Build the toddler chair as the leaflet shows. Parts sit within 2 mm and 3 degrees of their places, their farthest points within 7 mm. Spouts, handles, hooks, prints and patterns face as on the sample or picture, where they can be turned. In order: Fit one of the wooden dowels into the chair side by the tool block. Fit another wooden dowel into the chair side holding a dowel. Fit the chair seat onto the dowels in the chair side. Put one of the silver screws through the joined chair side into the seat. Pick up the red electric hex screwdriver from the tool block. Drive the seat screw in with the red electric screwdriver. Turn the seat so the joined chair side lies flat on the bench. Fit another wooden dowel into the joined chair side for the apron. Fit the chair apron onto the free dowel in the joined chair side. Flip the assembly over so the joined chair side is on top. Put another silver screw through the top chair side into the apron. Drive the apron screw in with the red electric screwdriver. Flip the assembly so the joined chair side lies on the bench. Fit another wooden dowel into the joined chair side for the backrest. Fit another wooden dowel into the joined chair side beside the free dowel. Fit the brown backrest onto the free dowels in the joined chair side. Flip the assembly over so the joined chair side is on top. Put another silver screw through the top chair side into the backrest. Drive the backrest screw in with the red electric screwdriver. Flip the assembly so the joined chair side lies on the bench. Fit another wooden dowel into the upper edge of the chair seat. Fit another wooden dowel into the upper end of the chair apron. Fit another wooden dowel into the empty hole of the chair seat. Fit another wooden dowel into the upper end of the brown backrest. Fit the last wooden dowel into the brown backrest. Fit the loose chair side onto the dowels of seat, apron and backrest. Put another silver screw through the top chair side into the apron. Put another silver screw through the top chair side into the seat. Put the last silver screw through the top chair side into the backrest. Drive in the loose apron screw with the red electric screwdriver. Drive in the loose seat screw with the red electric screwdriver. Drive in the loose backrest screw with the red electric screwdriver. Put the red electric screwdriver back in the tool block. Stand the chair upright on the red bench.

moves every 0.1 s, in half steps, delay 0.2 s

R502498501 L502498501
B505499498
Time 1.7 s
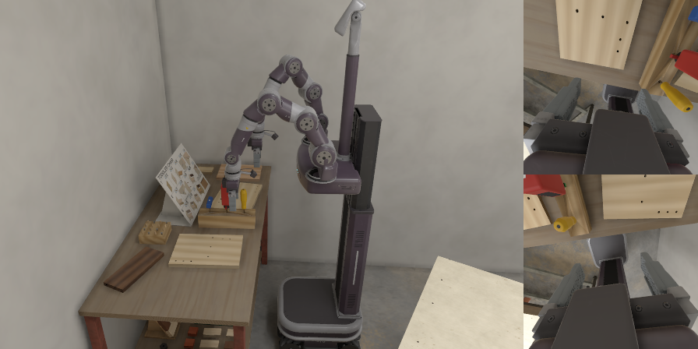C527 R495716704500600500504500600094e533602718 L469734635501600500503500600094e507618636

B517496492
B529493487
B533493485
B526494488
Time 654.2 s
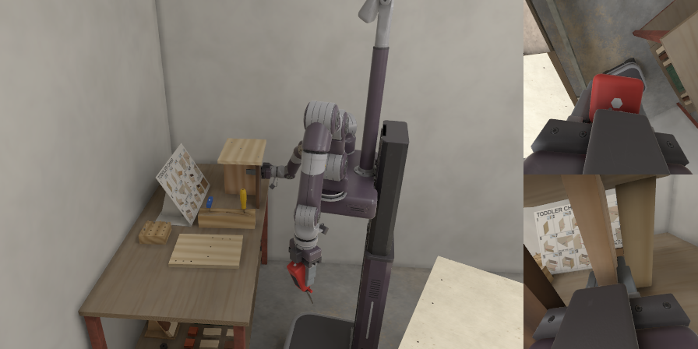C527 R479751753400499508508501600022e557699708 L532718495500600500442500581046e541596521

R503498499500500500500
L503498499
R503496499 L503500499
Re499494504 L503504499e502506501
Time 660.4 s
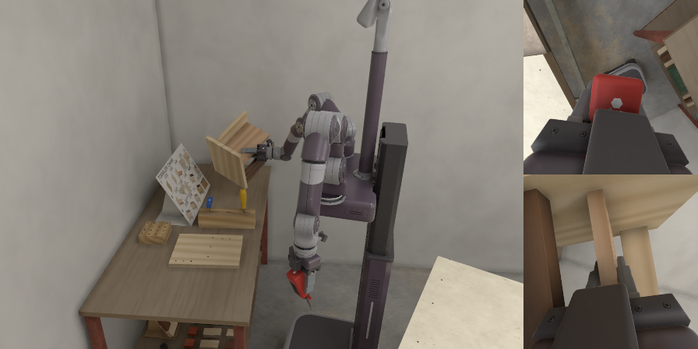C527 R472722748400501509494416447022e553669706 L532725496500600500442500581046e542603520

R498500496543500504500
R498504496544500505500
R499512494545500504500e496520502
R499518497544500503500
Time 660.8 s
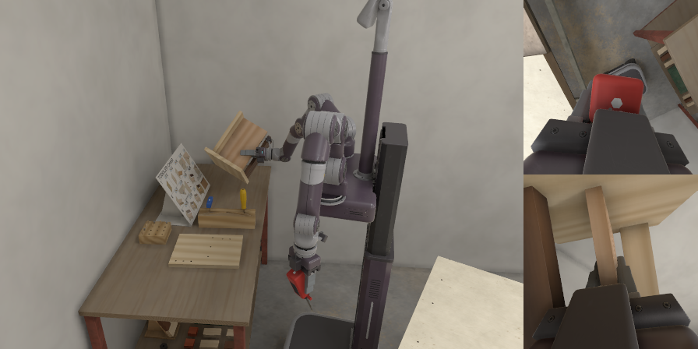C527 R471725748400501509493439421022e552670706 L532725496500600500442500581046e542603520

R499526497544498503500
R501532498544500503500
R501536498541500503500
R501534498535502502500
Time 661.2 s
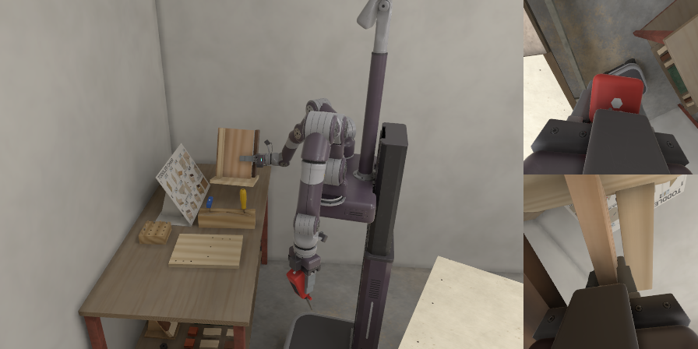C527 R470732748400500508492471405022e552677706 L532725496500600500442500581046e542603521

R502526497527502503500
R503520499513504502500e488502514
R504510498506502499500 Le497498493
R501502498
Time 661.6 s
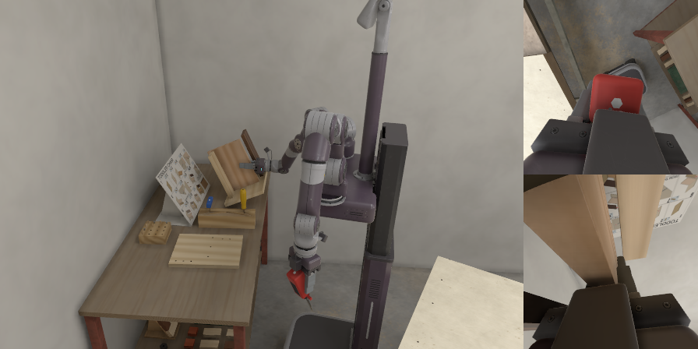C527 R470740748400497508492497400022e552689705 L532725495500600500442500581046e542603521

hold
hold
R501498498498500499500
hold
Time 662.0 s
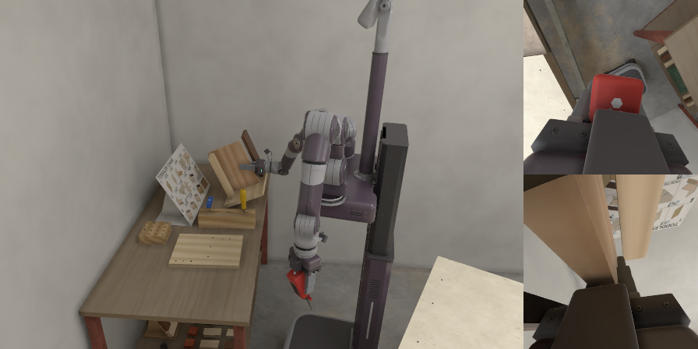C527 R470741748400497509491499400022e551689707 L532725495500600500442500581046e541603520

R501498498
hold
R501496498
R502494497
R504494498
R508496498
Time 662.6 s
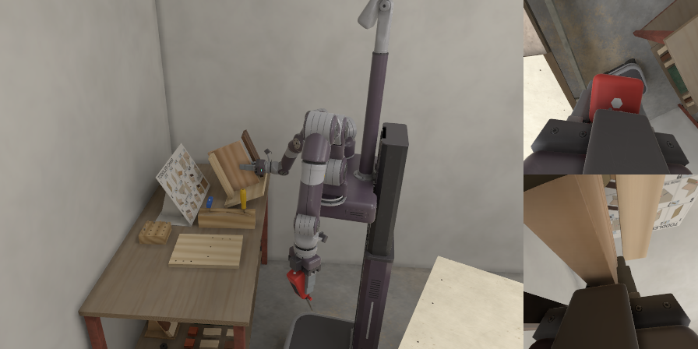C527 R470741748400497509491499400022e551690707 L532725495500600500442500581046e541603520

R514498497
R517502497498498496500
R518506498
R518510498
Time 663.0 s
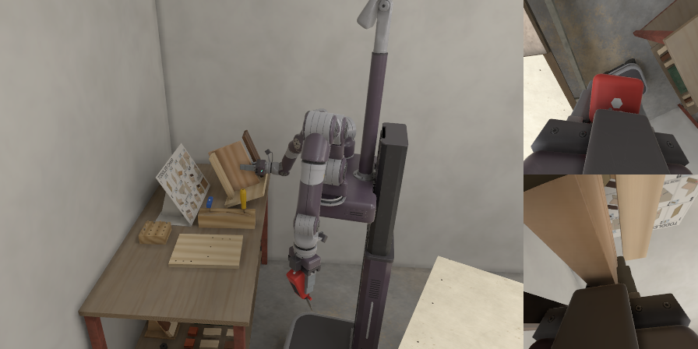C527 R471742748400495508492499400022e551690707 L532725495500600500442500581046e541603520

R517512497
R516514498
R516514498
R516514498
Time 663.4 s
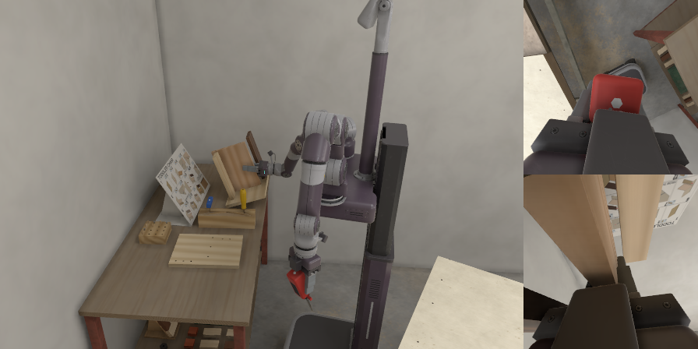C527 R474743748400494508492499400022e553692707 L532725495500600500442500581046e541603520

R513514499
R511512498
R511512498
R510512499
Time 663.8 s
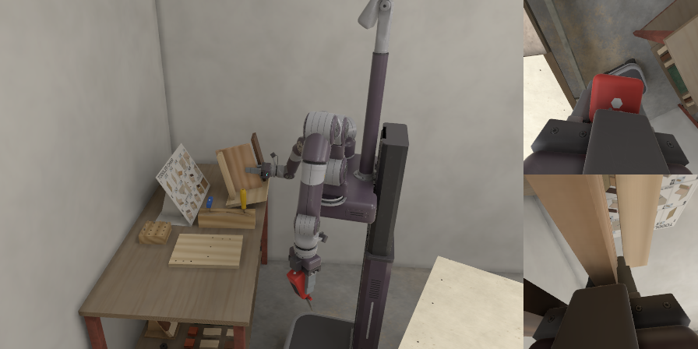C527 R478746748400494508492499400022e555694707 L532725495500600500442500581046e541603520

R510512499
R508510498
R508510498
R508510498
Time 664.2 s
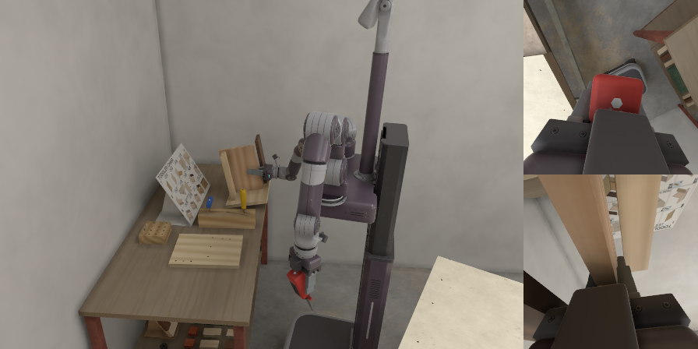C527 R481748747400495508492499400022e557696707 L532725495500600500442500581046e541603520

R508510498
R508510498
R508510498
R510510499
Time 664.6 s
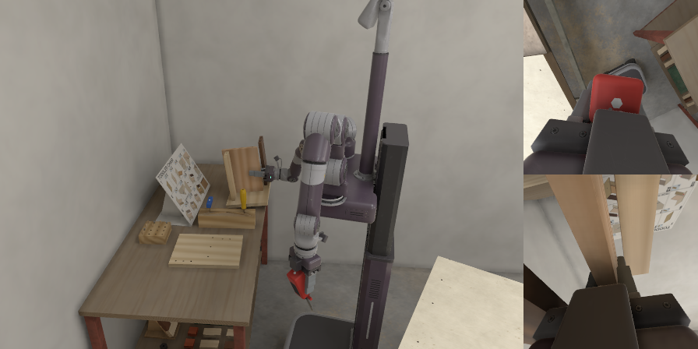C527 R483750747400495508492499400022e558698707 L532725495500600500442500581046e541603520

R510508499
R508508498
R510508499
R510506499
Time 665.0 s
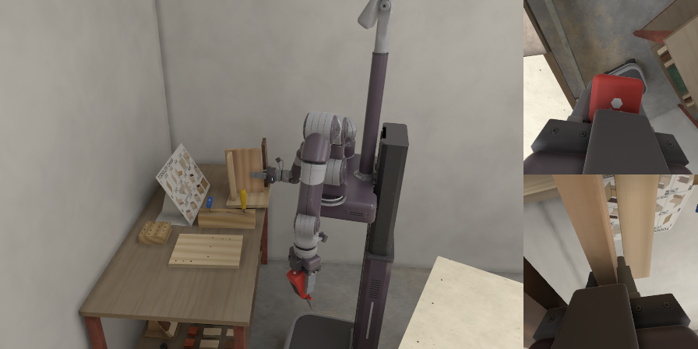C527 R485752747400495508492499400022e559700707 L532725495500600500442500581046e541603520

R508502498
R506500499e494468516
Re494468516
Re494468516
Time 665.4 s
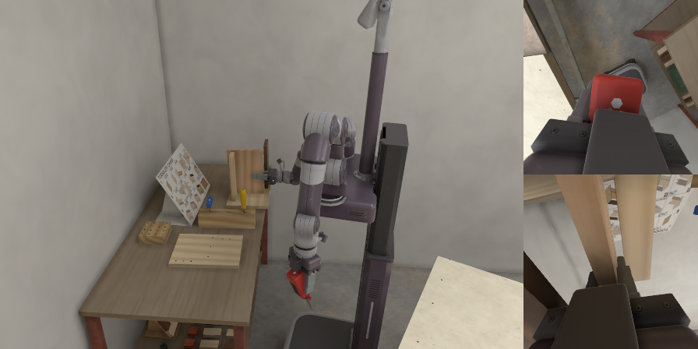C527 R486754747400495508492499400022e560701706 L532725495500600500442500581046e541603520

Re494468516
Re494468516
Re494468516
Re494468516
R503504499502502487524e494468516
hold
R502502501
hold
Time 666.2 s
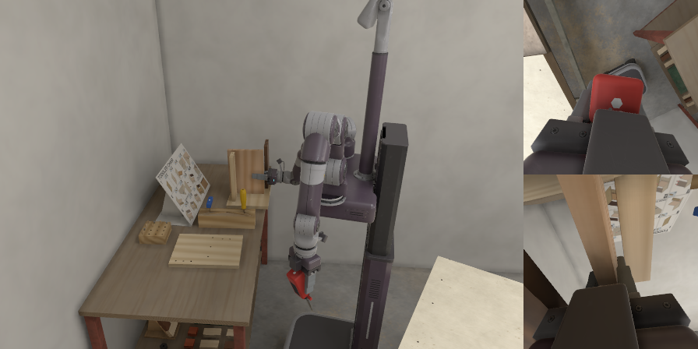C527 R487755747400497508492499400027e560699707 L532725495500600500442500581046e541603520

hold
hold
hold
hold
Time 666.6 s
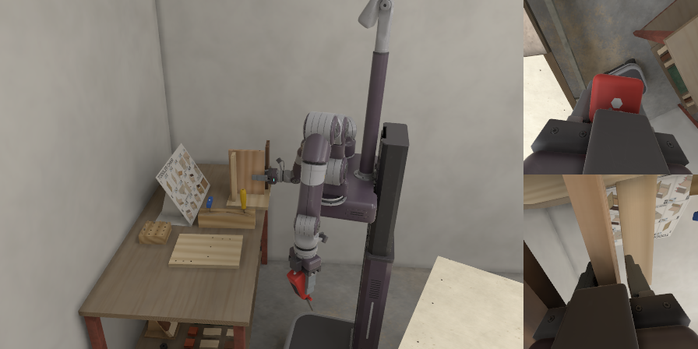C527 R487755747400500509491500400046e560697708 L532725495500600500442500581046e541603520

R501498498500500500460
R501498498500500500460
R502498501500500500468
hold
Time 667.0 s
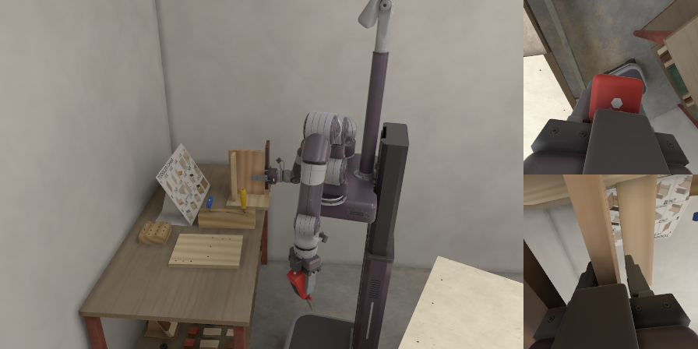C527 R487755747400501509491500400032e560697708 L532725495500600500442500581046e541603520

R502498501500500500500
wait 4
R497498501
R492498502
R482498502
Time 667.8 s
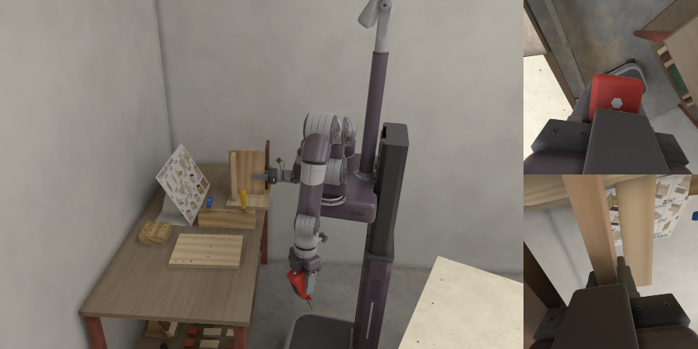C527 R487755747400501508492499400022e560697708 L532725495500600500442500581046e541603520

R469498503
R463498502
R463498502
R466498501
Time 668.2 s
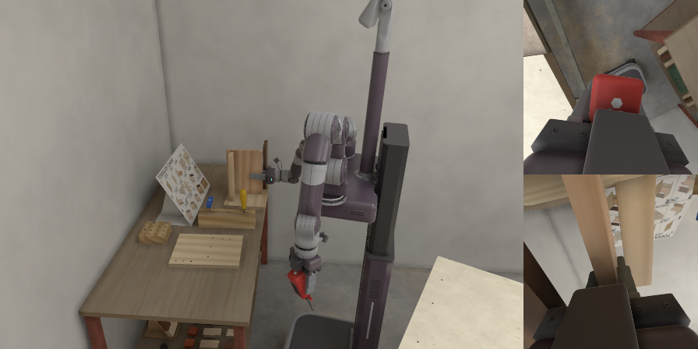C527 R484755747400500509491499400022e558698708 L532725495500600500442500581046e541603520

R470498502
R477498502e485498504
R487498501e487492508 Le501500503
R494498501e493494507 Le498498499
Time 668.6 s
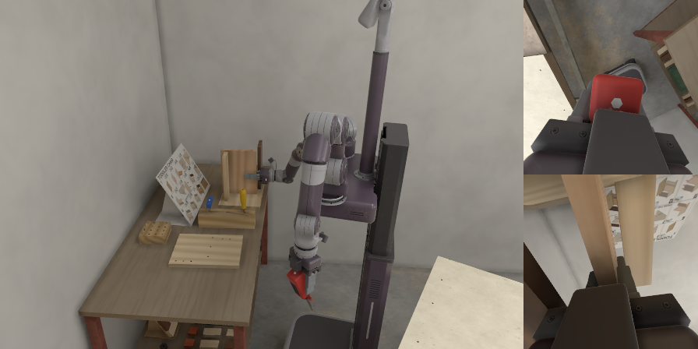C527 R475755748400500509491499400022e555701706 L532725495500600500442500581046e541603520

hold
hold
hold
R497498501501500498524
hold
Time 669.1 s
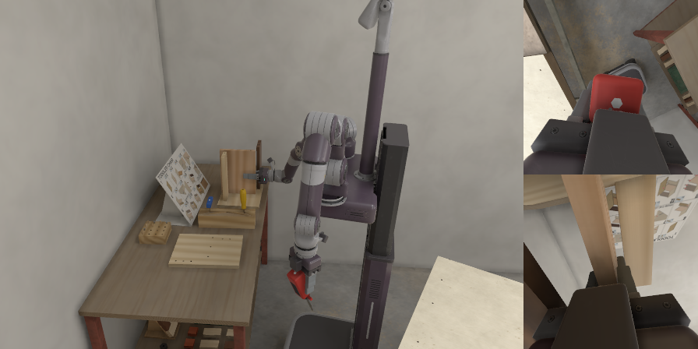C527 R475755748400500509491499400022e553700707 L532725495500600500442500581046e541603520

hold
hold
hold
hold
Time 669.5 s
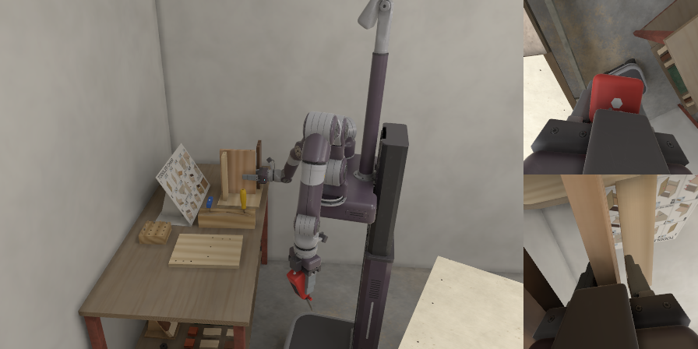C527 R474755748400501509491500400046e553700707 L532725495500600500442500581046e541603520

hold
hold
R503498499
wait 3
R510500499
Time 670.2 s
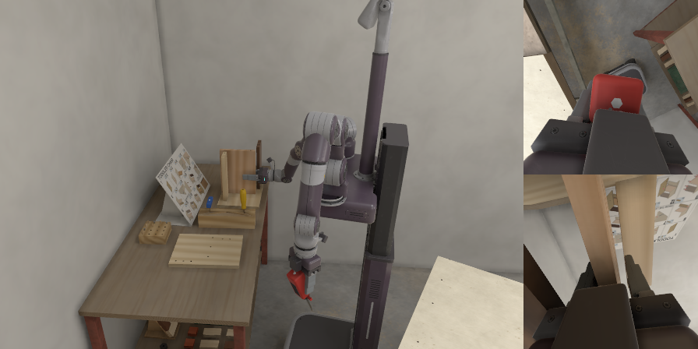C527 R474755748400501509491500400046e553699708 L532725495500600500442500581046e541603520

R523500498
R540498498
R555498496
R568496495
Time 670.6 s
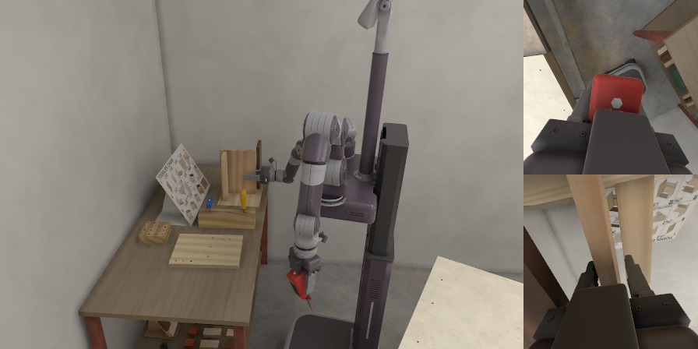C527 R478755747400501509491500400046e554699708 L532725495500600500442500581046e541603520

R577494493
R573482495500498500500
R563466499
R549442502
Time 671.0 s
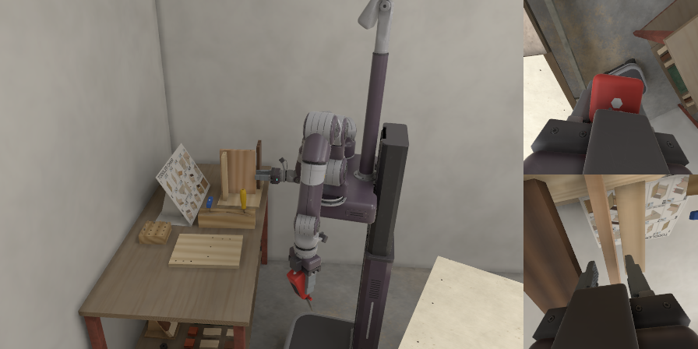C527 R493754746400501509491500400046e561694711 L532725495500600500442500581046e541603520

R538422504e519414525 Le501498503
R528408502
R521398497
R516394494
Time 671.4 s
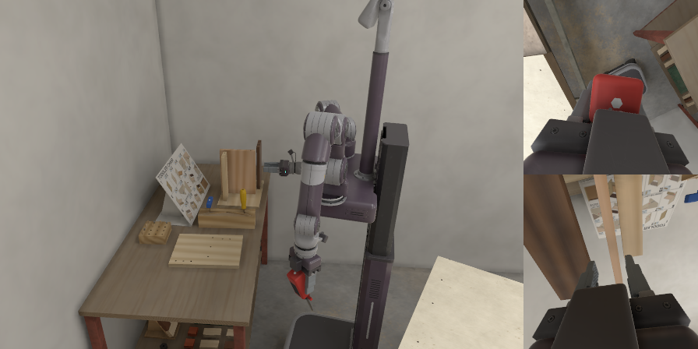C527 R503740747400501509491500400046e567679715 L532725495500600500442500581046e541603520

R510392492
R497394493
R486398496
R478410500
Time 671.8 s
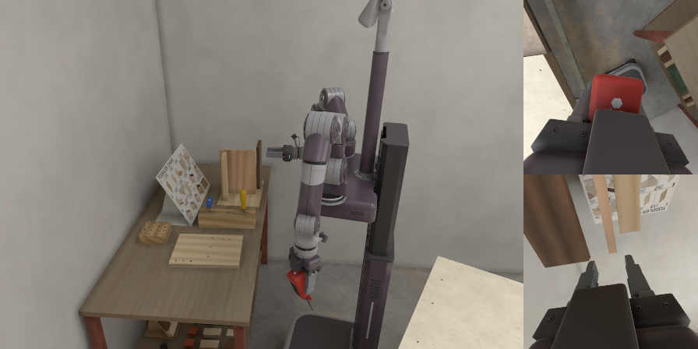C527 R506718745400501509491500400046e570656716 L532725495500600500442500581046e541603520

R476424503
R481446504
R488468504
R494484501
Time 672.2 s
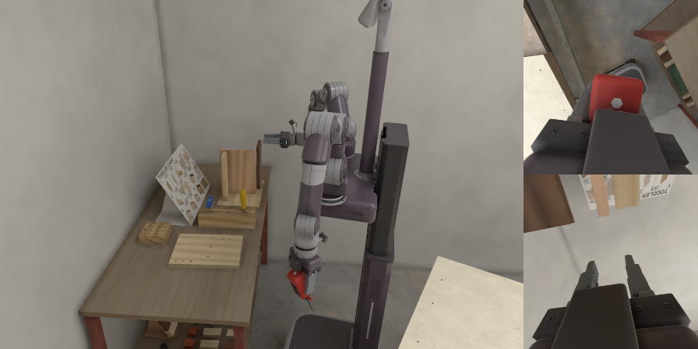C527 R501700745400501509491500400046e568639712 L532725495500600500442500581046e541603520

hold
hold
hold
B500500504
B501498517
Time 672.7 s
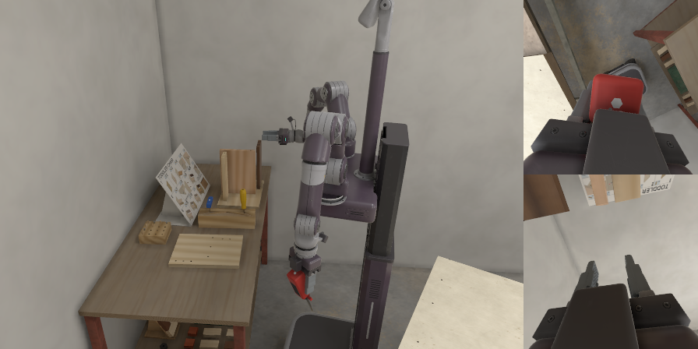C527 R500697745400501508492500400046e567636711 L532725495500600500442500581046e541603520

B503496534
B505495549
B505494559
B505494564
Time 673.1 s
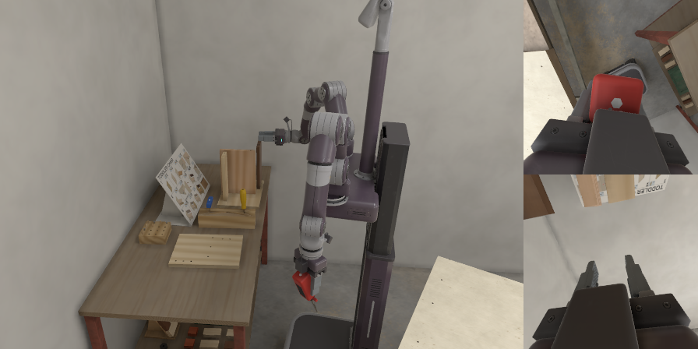C527 R493697741400501503497500400046e561636711 L538725493500600500438500578046e545603518

B505494563
B505495555
B504496542
B502497526
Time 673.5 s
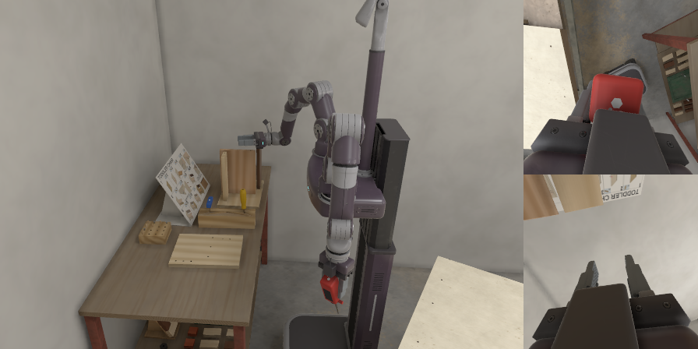C527 R470697728401501487513500401046e540636707 L555725490500600500426500567046e561603516

B501499512
B501499513
B501497528
B502494545
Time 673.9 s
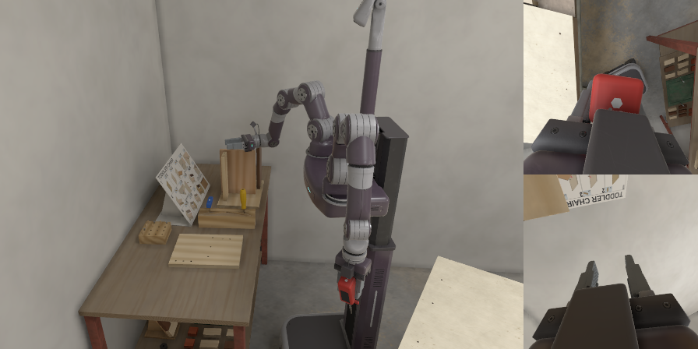C527 R456697716403501476524500403046e531636704 L567725489500600500419500558046e568603515

B503493556
B503492562
B503492563
B503493557
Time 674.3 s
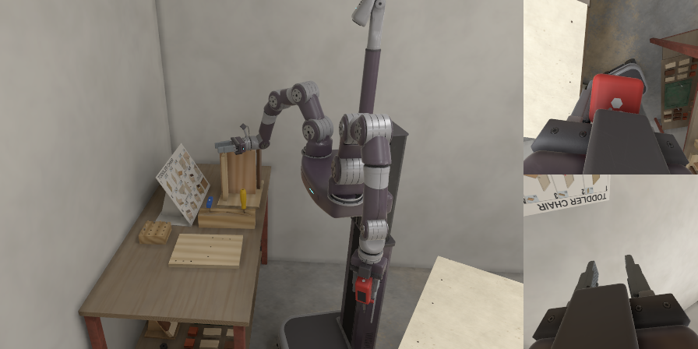C527 R445697704406501466534500406046e518636700 L579725490500600500413500550046e579603516

B502495546
B501496532
B501498515
B501499511
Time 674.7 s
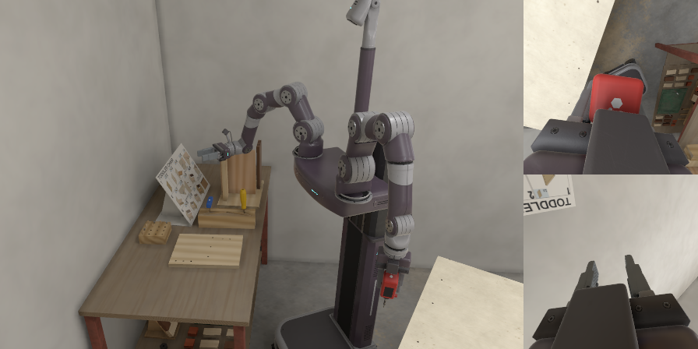C527 R429697681414501450550500414046e502636690 L598725495500600500406500533046e593603520

B500497523
B500495540
B500493553
B500492561
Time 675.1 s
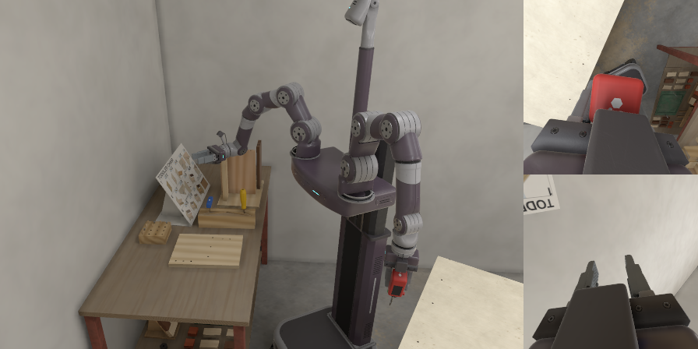C527 R425697673417501445555500417046e497636687 L605725497500600500404500528046e598603522

B501491564
B501492560
B500494550
B500496535
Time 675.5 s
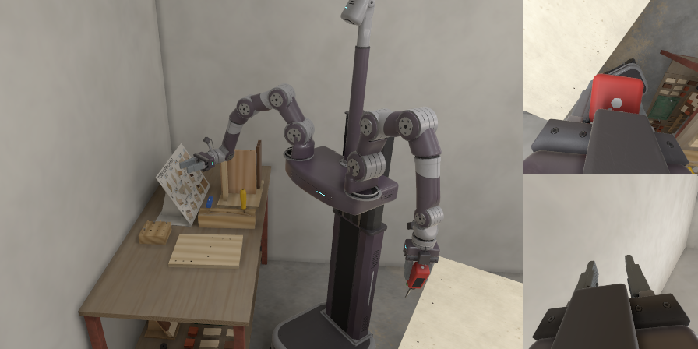C527 R415697646429501430570500429046e484636674 L626725507500600500400500509046e613603530

B500497517
hold
hold
hold
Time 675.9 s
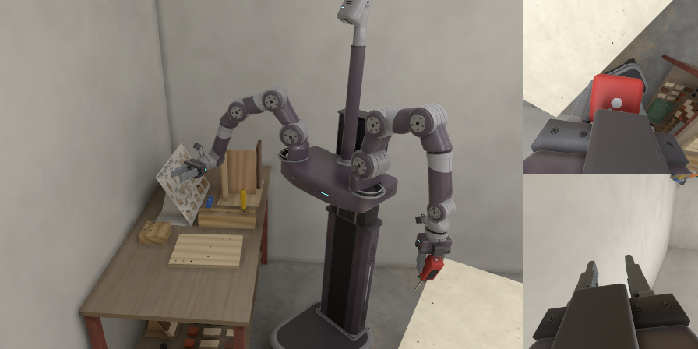C527 R411697629437501422578500437046e478636665 L636725515500600500400500498046e621603537

hold
R497492501498502496500
R492484504494504491500
R483478511487508484500
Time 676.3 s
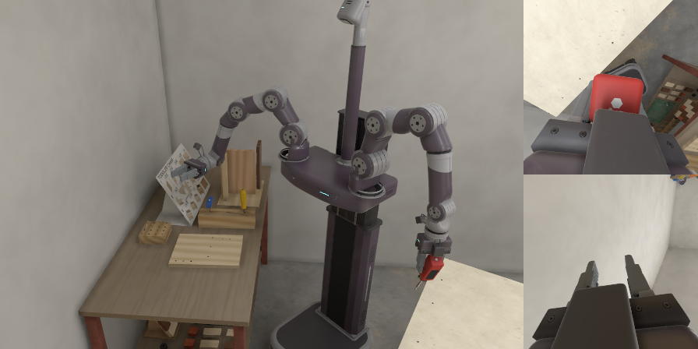C527 R411697630437501422578500437046e478636665 L636725515500600500400500498046e621603537

R476478515479514474500
R468482519472518462500
R462486525465522455500
R460490528461524455500
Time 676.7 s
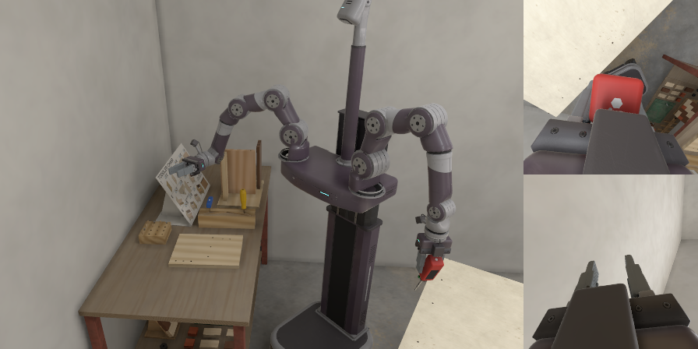C527 R408693631432502426573484433046e478632665 L636725515500600500400500498046e621603537

R458490530459526456500
R460488531459528456500
R462488532458528458500
R463488531456528461500
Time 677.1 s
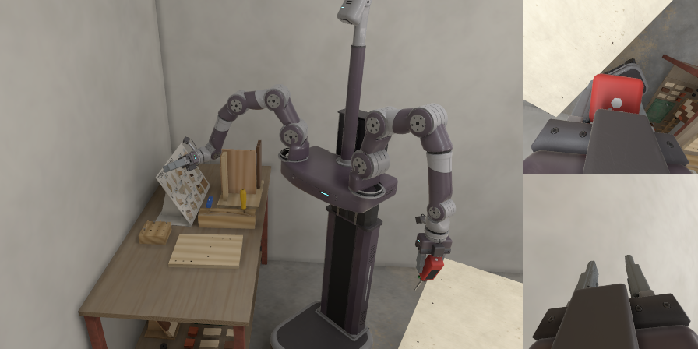C527 R399691637422507438548443433046e477628664 L636725515500600500400500498046e621603537

R463490533455530463500
R467494536454532465500
R470496535453532466500
R471498533452534468500
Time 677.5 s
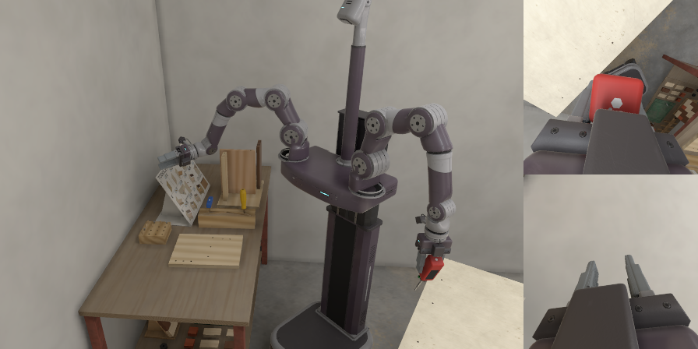C527 R390689644414514452513414451046e476623663 L636725515500600500400500498046e621603537

R472500534452534471500
R474502536451536472500
R477502535450536474500
R480502534451536477500
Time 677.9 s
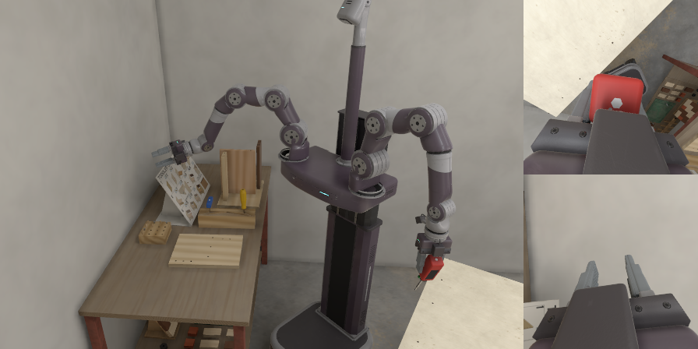C527 R384689652408521467482403487046e475620661 L636725515500600500400500498046e621603537

R481504533449538478500
R485504531448538480500
R486504529450538481475
R488506528450538481500
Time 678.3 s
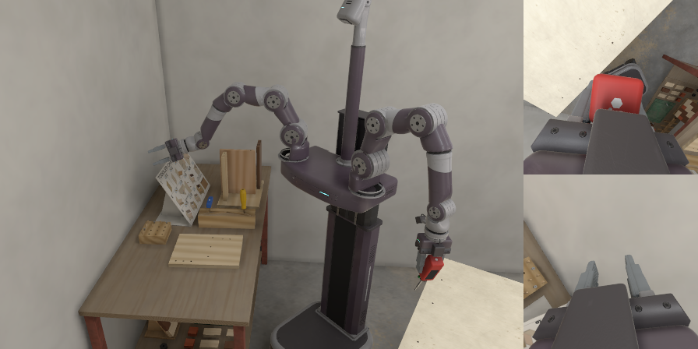C527 R379690659406529484467411531046e474618660 L636725515500600500400500498046e621603537

R491506525451538484500
R492504523451540484500
R494506520451540484500
R497508515449540486500
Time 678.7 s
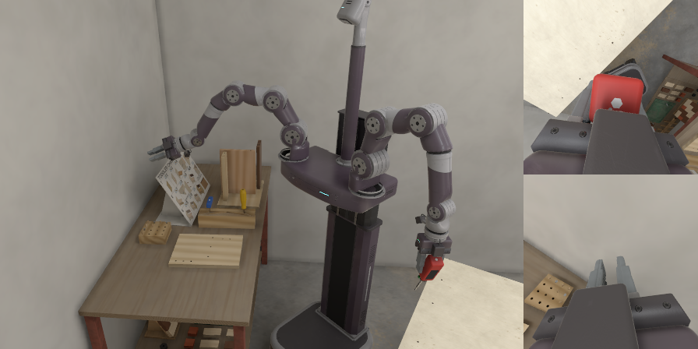C527 R376691665408539497471436571021e473617658 L636725515500600500400500498046e621603537

R498510511451540487500
R500512500456536480500
R502512487462530475500
R505512482475520476500
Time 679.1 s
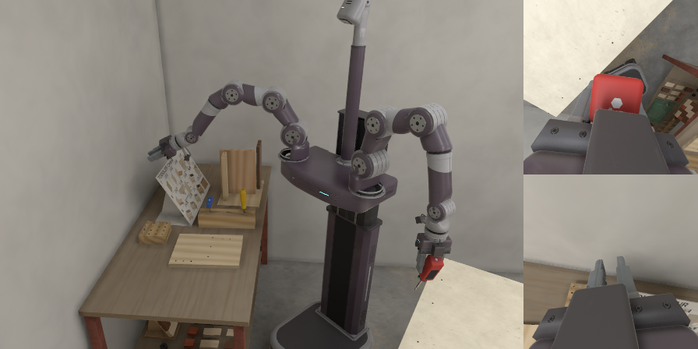C527 R374693668414550508491470595021e472615656 L636725515500600500400500498046e621603537

R505512482487508479500
R504510483492502483500
R501508481492502483500
R503512481492504483500
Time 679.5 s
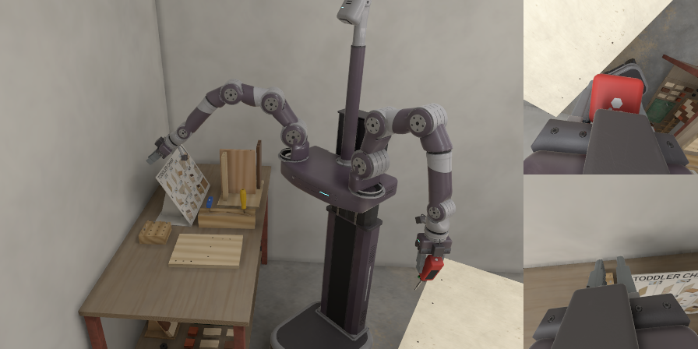C527 R375696665426566509504491600021e471614654 L636725515500600500400500498046e621603537

R510530478494506477500
R515554469493506467500
R514574476493516471500
R511586495493528481500
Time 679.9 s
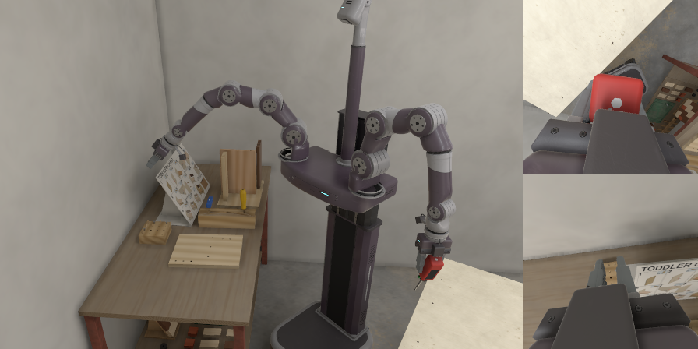C527 R376701660437577507506496600021e468616652 L636725515500600500400500498046e621603537

R507590514495538489500
R502588526496546495500
R500588529500544500500
R499592526501534503500
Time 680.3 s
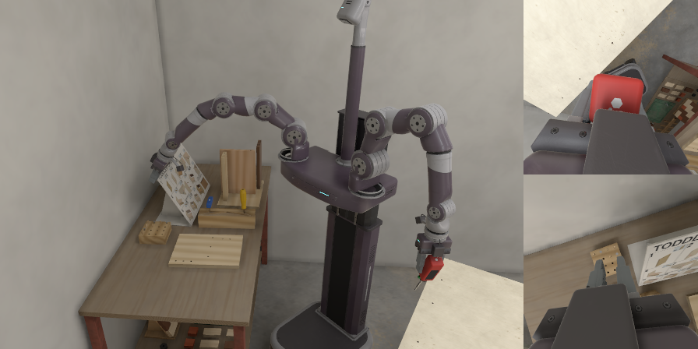C527 R378719658452587513525499597021e462628649 L636725515500600500400500498046e621603537

R499600516499522504500
R499604509501512503500
R499598504501504503500e460550500
R502584501
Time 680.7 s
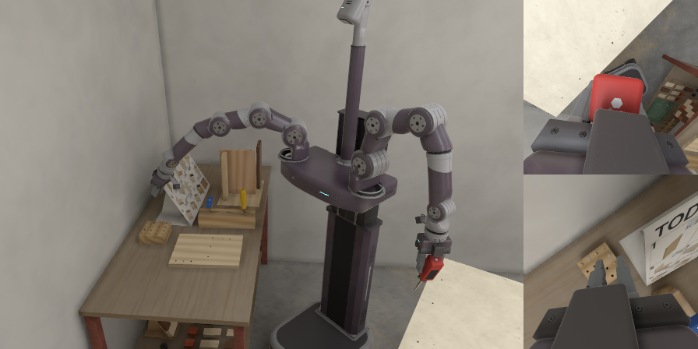C527 R378740663457587524549500587021e458648648 L636725515500600500400500498046e621603537

R508574498
R506548499
R500518500
hold
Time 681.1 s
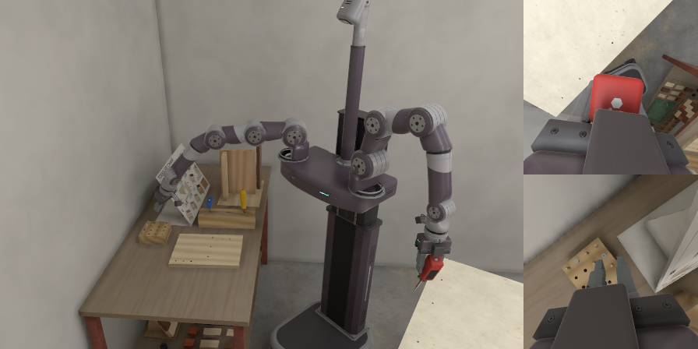C527 R378758664458587526551499586021e453661648 L636725515500600500400500498046e621603537

hold
hold
hold
hold
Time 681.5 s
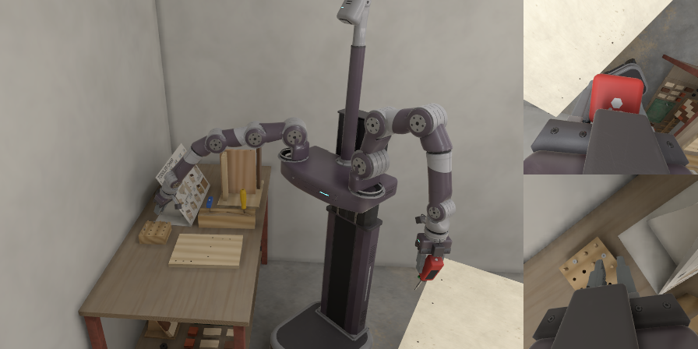C527 R378761664457587525551500586021e453664648 L636725515500600500400500498046e621603537

hold
R500498500
hold
R500498500
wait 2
R502504501
R500512500
